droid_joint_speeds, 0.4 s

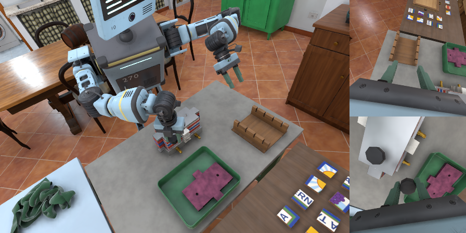R joints 122 2 -85 57 91 -96 -91, 597 4 156, 0 0 -100, 56 83 0, 39. L joints 150 76 -110 130 66 -79 -110, 499 375 227, 62 16 -76, 25 -97 0, 52. Torso joints 395. Base. Camera 1068 -92 810, -66 17 -73, 39 91 -14

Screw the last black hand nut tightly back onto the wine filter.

[0.09, -0.16, 0.02, 0.26, 0.10, -0.04, -1.21, 0.68, 0.01, 0.00, 0.01, 0.00, 0.01, -0.01, 0.00, 0.53, -0.003, 0.000, 0.000, 0.000]
